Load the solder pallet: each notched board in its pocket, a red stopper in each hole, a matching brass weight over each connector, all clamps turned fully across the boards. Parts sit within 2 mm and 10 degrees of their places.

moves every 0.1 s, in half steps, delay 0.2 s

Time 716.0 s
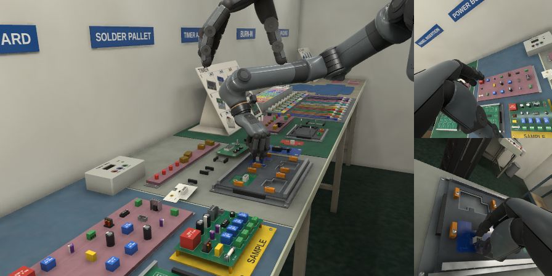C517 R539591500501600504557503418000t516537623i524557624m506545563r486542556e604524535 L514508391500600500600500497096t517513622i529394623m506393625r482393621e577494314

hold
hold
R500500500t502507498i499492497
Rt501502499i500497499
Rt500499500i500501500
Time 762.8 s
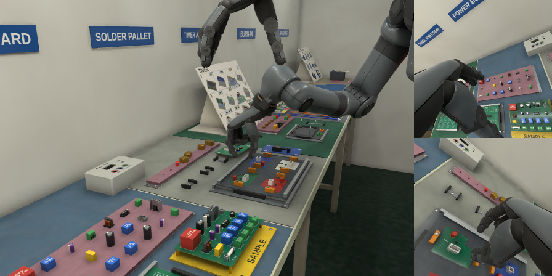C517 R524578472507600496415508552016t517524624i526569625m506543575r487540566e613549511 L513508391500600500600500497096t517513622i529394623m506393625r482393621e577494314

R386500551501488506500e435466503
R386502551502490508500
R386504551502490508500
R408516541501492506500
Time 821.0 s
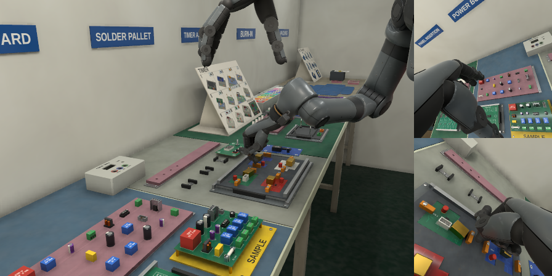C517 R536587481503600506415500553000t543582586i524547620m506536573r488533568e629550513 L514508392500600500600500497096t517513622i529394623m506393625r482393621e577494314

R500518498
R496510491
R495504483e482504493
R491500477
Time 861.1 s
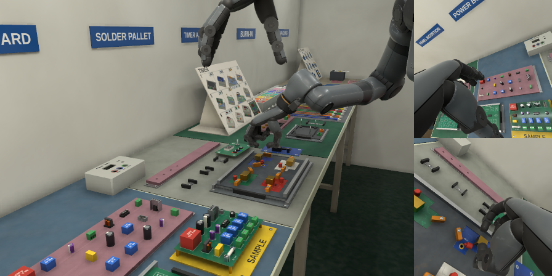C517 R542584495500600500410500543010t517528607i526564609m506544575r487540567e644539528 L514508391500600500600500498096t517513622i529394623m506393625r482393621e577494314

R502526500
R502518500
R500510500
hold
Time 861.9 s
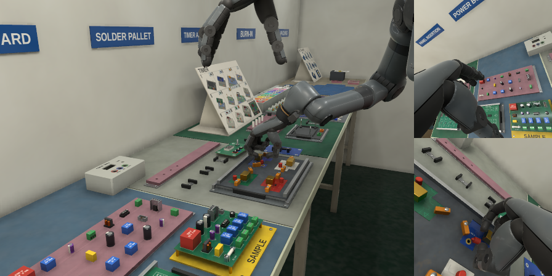C517 R542591495500600500410500543010t517528607i526564609m506544575r487540567e645540526 L514508391500600500600500498096t517513622i529394623m506393625r482393621e578494314

R500518498
R502512500
hold
hold
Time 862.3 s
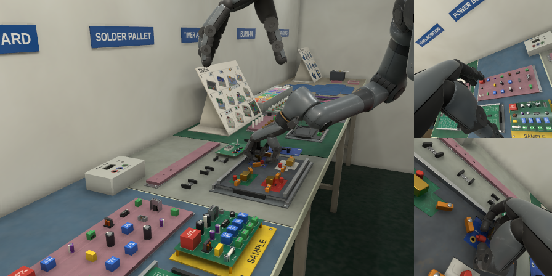C517 R541595495500600501410499543010t517528607i526564609m506544574r487540567e645541525 L514508391500600500600500498096t517513622i529394623m506393625r482393621e577494314

R502510500498500498500
hold
Rt500502500i500497500
R502508500t500504500i500495500
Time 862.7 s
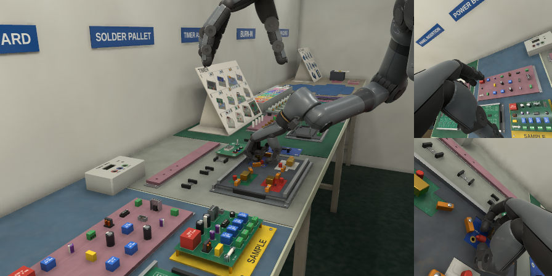C517 R541595495499600501410499543010t517528607i526564609m506544574r487540567e645541525 L514508391500600500600501498096t517513622i529394623m506393625r482393621e578494314

R502504500
Rt500503500i500495500
Ri500495500
Rt500502500i500495500
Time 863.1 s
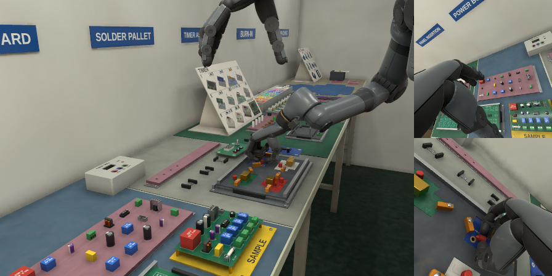C517 R542595495499600500410499543006t517530607i525561609m506544575r487540567e645541525 L514508391500600500600501498096t517513622i529394623m506393625r482393621e578494314

Rt500503500i500495500
Rt500503500i500501500
Rt500500499i500499499r500500499
Rt501502499i500496498m500500497r500500497
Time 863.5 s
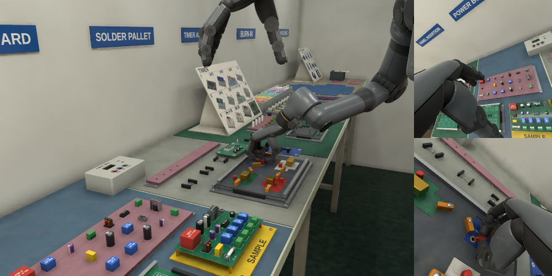C517 R542595495499600500410499543000t517533607i525555609m506544575r487540567e645541525 L514508391500600500600500498096t517513622i529394623m506393625r482393621e578494314

Ri500495498
Rt501503499m500500497r500500497
Rt500504499i500496498m500500497r500500497
Rm500500497r500500497
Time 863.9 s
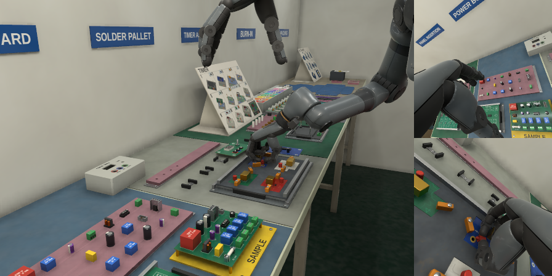C517 R542595495499600500410499543000t518533607i525555609m506544573r487540565e645541525 L514508391500600500600500498096t517513622i529394623m506393625r482393621e578494314

Rm500500497r500500497
hold
Rm500500497r500501498
hold
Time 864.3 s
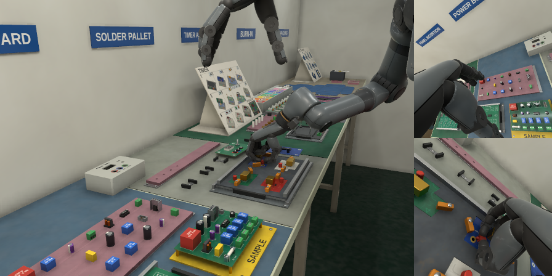C517 R542595495499600500410499543000t517534607i525555609m506545570r487540561e645541525 L514508391500600500600500498096t517513622i529394623m506393625r482393621e578494314

hold
R502502500t501503499m500499498r500501499
Rt501502499m500499499
Ri500497498m500499500r500500501
Rm500500501
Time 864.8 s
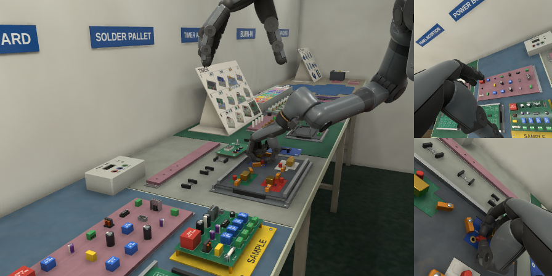C517 R542595495500600500410500543000t517534607i525555609m506545567r487542559e645541525 L514508391500600500600500498096t517513622i529394623m506393625r482393621e578494314

Rt500502500i500498499m500500502r500499502
hold
Rm500500502r500500502
hold
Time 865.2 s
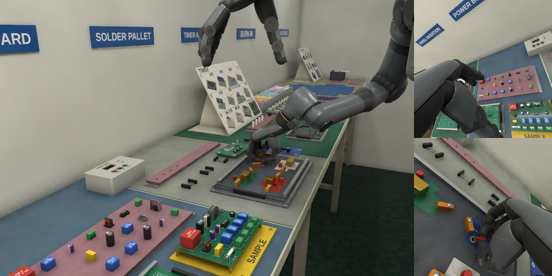C517 R542595495500600500410500543000t517533607i525554609m506544568r487541560e645541525 L514508391500600500600500498096t517513622i529394623m506393625r482393621e578494314

hold
Rm500500501
hold
R500500500
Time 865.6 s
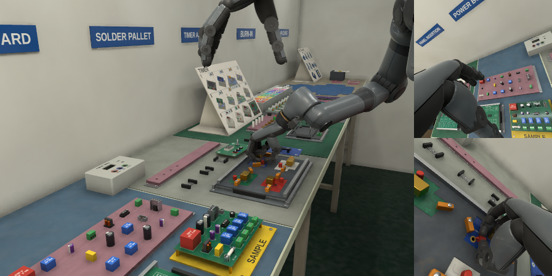C517 R542595495500600500410500543000t517533607i525554609m506544569r487541562e645541525 L514508391500600500600500498096t517513622i529394623m506393625r482393621e578494314

R502496500
R500490500
R500484500
R500472500e496492511
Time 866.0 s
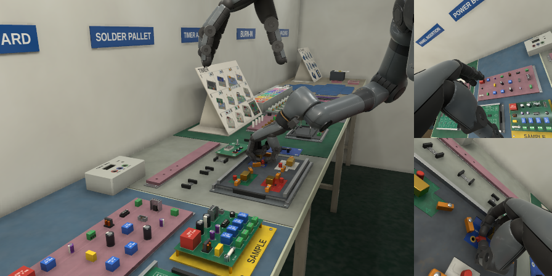C517 R542595495500600500410500543000t517533608i525555609m506544570r487541562e645541525 L514508391500600500600500498096t517513622i529394623m506393625r482393621e578494314

R500460500
R478452500500502500500
R445452503500506500500
R421466501500506500500
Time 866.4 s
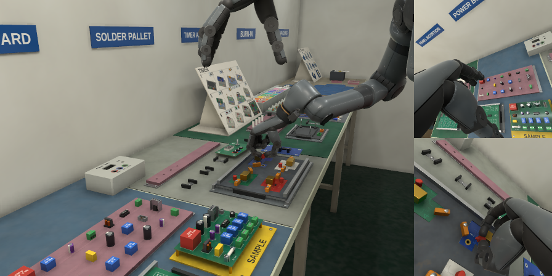C517 R542590495500600500410500543000t517533608i525555609m506544570r487541562e645539527 L514508391500600500600500498096t517513622i529394623m506393625r482393621e577494314

R407486502500508500500
R399496504500510500500e404510478
R401498503500510500500
R401498503500510500500
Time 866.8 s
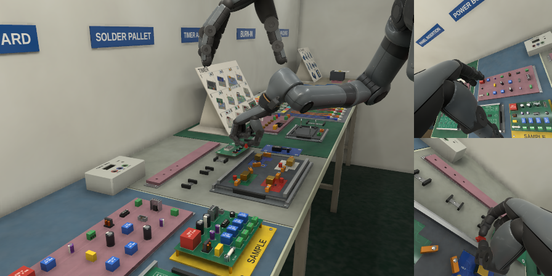C517 R526582496500600500412500548000t517533608i525555609m506544570r487541562e629543524 L514508391500600500600500498096t517513622i529394623m506393625r482393621e577494314

R402500501500510500500
R400500501500508502500
R401500503500508502500r500499501
R405514505500508502500
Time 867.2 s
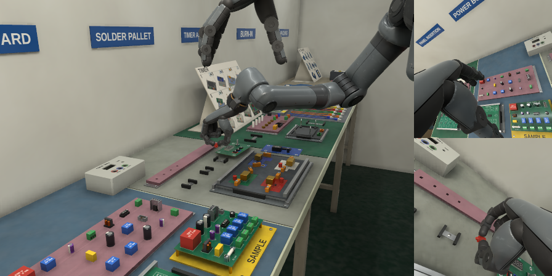C517 R504581497501600500416501554000t517533608i525555609m506544570r487541562e608543518 L514508391499600500600501498096t517513622i529394623m506393625r482393621e578494314

R415534503500508502500e429478459
R439546502500506502500t501501499
R472548502
R496538501
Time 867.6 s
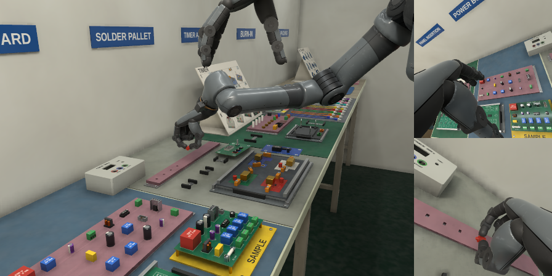C517 R483585498501600499420501559000t517533608i525555609m506544570r487540563e590538509 L514508391500600500600500498096t517513622i529394623m506393625r482393621e577494314

R502518502
R502504502
hold
hold
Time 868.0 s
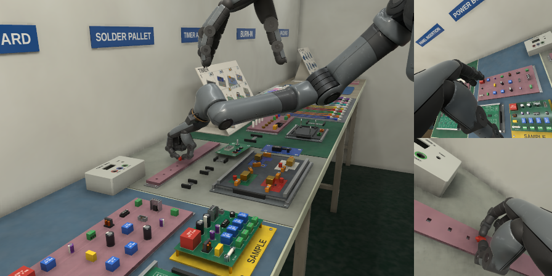C517 R479592498500600500420500560000t518533607i525554609m506544570r487540563e587538505 L514508391500600500600500498096t517513622i529394623m506393625r482393621e577494314

R500506502
R500514502
R502518502
R500514500
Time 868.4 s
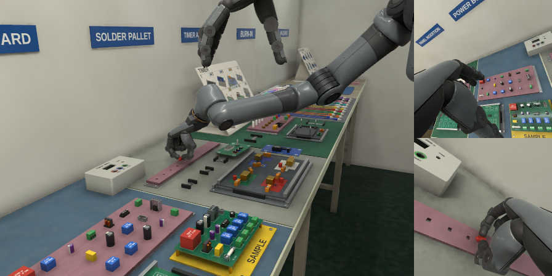C517 R479593498500600500420500560000t518533607i525554609m506544570r487540563e587538505 L513508391500600500600500498096t517513622i529394623m506393625r482393621e577494314

R500508500
hold
hold
Ri500499499
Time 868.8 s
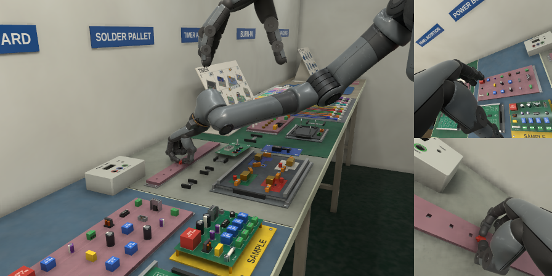C517 R479596498500600500420500560000t518533607i525554609m506544570r487540563e587539504 L514508391500600500600500498096t517513622i529394623m506393625r482393621e577494314

Rt500501500i500499500
Rt500499500i500501500
Rt500498500i500502500
R500502500t500497500i500503500
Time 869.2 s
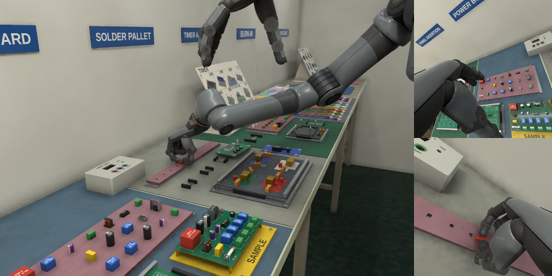C517 R479596498500600500420500560000t517533607i525554609m506544570r487540563e587539504 L514508391500600500600500498096t517513622i529394623m506393625r482393621e577494314

Rt500497500i500503500
Rt500494501i501508500m500500502r500500501
Rt500494501i501509500m500500503r500500503
Rt500497500m500500503
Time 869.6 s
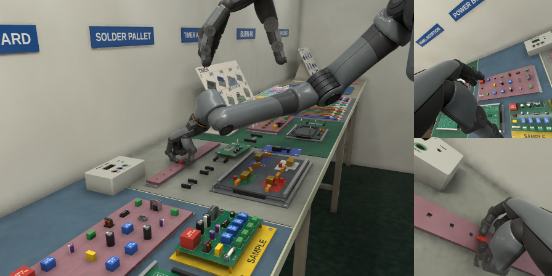C517 R479596498500600500420500560005t517530607i525558609m506544570r487540563e587539504 L513508391500600500600500498096t517513622i529394623m506393625r482393621e577494314

Rm500500502r500500502
Rt500501500m500500502r500500501
Rr500500501
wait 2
R500498500
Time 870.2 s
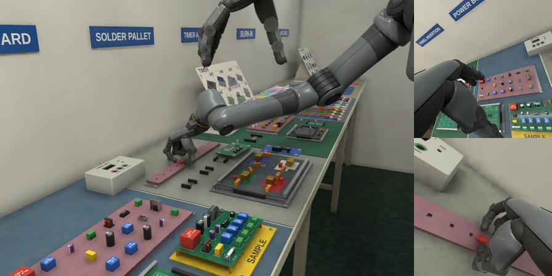C517 R479596498500600500420500560013t517526608i526566609m506544575r487540566e587539504 L514508391500600500600500498096t517513622i529394623m506393625r482393621e577494314

R500490500
R500482500
R500476500
R502474500
R502484500
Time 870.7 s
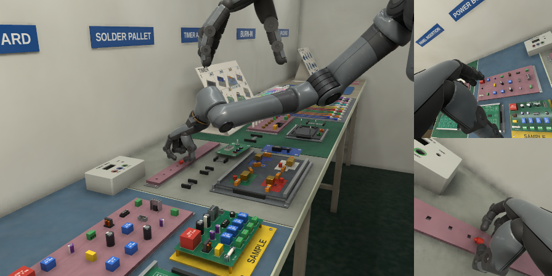C517 R479594498500600500420500560012t517526608i526566609m506544575r487540567e587539505 L513508391500600500600500498096t517513622i529394623m506393625r482393621e577494314

R500496502
hold
hold
R500498500492504502500i500499500
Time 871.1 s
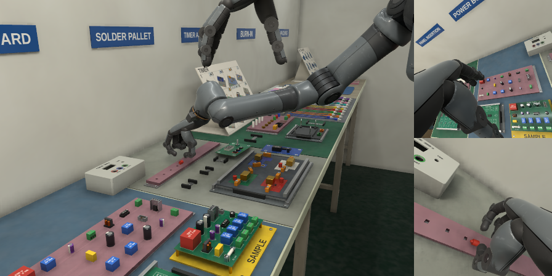C517 R479590498500600500420500560012t517526608i526566609m506544575r487540567e587538506 L514508391500600500600500498096t517513622i529394623m506393625r482393621e577494314

R502498500480508504500t500503499i500497499m500500499
R504500501467512509500t500502500i500499500m500499500
R505502503460514512500t500503499i500497499
R503502504456514513500t499500500i500501500m500500501e529514515
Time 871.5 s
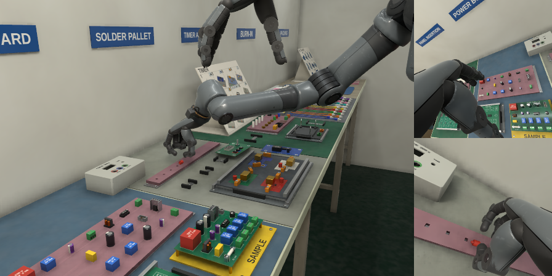C517 R479590498497599489423505563010t517528607i526564609m506544574r487540567e588539506 L513508391500600500600500498096t517513622i529394623m506393625r482393621e577494314

R503502504458514514500t500499500i500501500
R503504504468512512500
R502506500477508509500
R502504500489504504500
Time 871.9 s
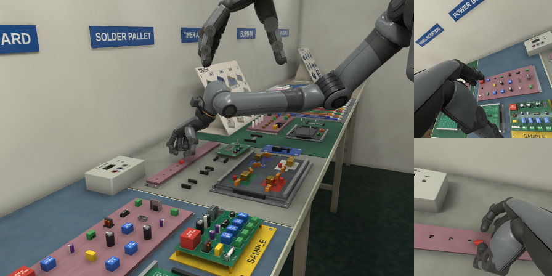C517 R480591498484590460429518568010t517528607i526565609m506544575r487540567e595542508 L514508391500600500600500498096t517513622i529394623m506393625r482393621e577494314

R500500500496502501500
hold
hold
R502516500500502500500
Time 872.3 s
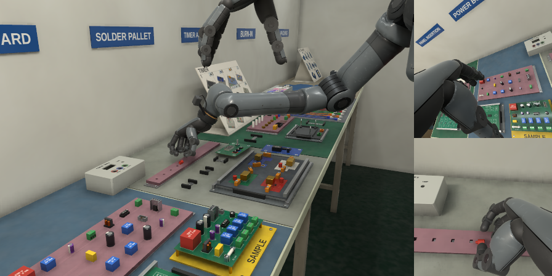C517 R480591497481586454430521568010t517528607i526565609m506544575r487540567e597544508 L514508391500600500600500498096t517513622i529394623m506393625r482393621e577494314

R502528500500504500500
R502528500
R500520500
hold
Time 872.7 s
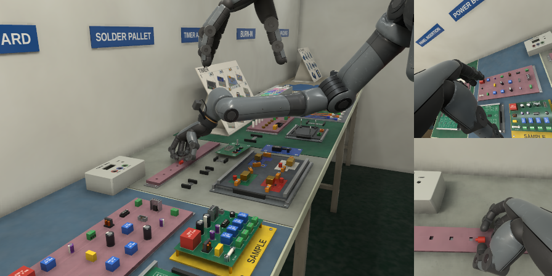C517 R480595497480586454431521570010t517528607i526565609m506544575r487540567e597544507 L514508391500600500600500498096t517513622i529394623m506393625r482393621e577494314

R502508500
hold
Rr500500501
Rt500503500i500498500
R502504500t500505500i500495500
